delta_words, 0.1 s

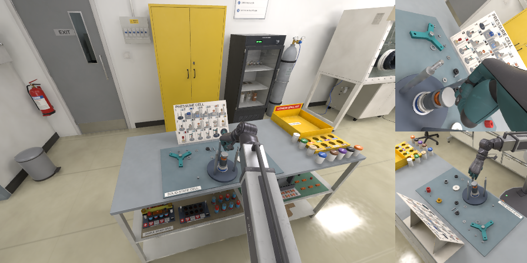R 160 572 648, 13 99 10, -59 -1 81, 0, tips 22 45 80, 18 50 119, 6 36 87, -8 32 78, -19 32 71. Base. Camera 757, 0 57 82, 100 0 0

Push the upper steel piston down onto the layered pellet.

R down 7 near 1 tipaway 0t500500500i500500500m500500500r500500500l500500500 B500500500
